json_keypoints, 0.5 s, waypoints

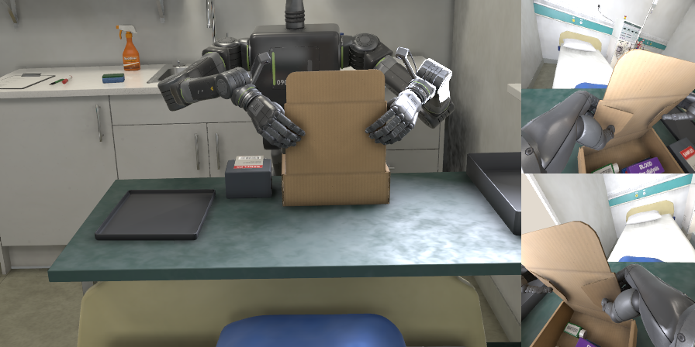R 649 43 193, -8 78 -62, 100 10 0, 4, tips 14 40 121, 21 58 123, 4 60 123, -13 62 121, -28 62 109. L 637 217 195, 3 -79 -62, -100 -3 0, 6, tips 14 -39 121, 21 -59 123, 4 -60 123, -13 -63 120, -28 -62 109. Base. Camera 2259 136 628, -94 -11 -32, -11 99 -4
{"right": {"points": [658.6, -50.9, 266.9, 637.2, 41.7, 192.6, 661.5, 44.1, 192.6], "thumb": [14.2, 39.8, 121.1], "index": [20.7, 58.4, 123.2], "middle": [4.3, 60.1, 123.2], "ring": [-12.6, 62.4, 121.1], "little": [-27.9, 61.9, 109.4]}, "left": {"points": [634.3, 311.9, 268.5, 624.7, 217.0, 194.7, 650.2, 217.8, 194.7], "thumb": [14.4, -39.1, 121.0], "index": [20.8, -58.8, 123.2], "middle": [4.1, -60.4, 123.3], "ring": [-12.6, -63.4, 120.5], "little": [-27.8, -62.2, 109.3]}, "base": [0.0, 0.0, 0.000]}

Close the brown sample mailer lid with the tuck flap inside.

{"right": {"points": [660.6, -70.5, 267.5, 638.3, 22.1, 193.3, 664.5, 24.7, 193.4], "thumb": [14.0, 38.2, 121.7], "index": [21.1, 60.2, 123.9], "middle": [4.3, 61.2, 123.7], "ring": [-12.6, 64.5, 121.0], "little": [-27.9, 63.4, 109.4]}, "left": {"points": [633.3, 330.6, 268.8, 622.3, 235.7, 194.9, 650.5, 236.6, 194.8], "thumb": [14.2, -37.1, 121.1], "index": [21.0, -59.9, 123.3], "middle": [4.1, -62.4, 123.4], "ring": [-12.6, -65.4, 120.5], "little": [-27.8, -64.2, 109.3]}, "base": [0.0, 0.4, -0.001]}
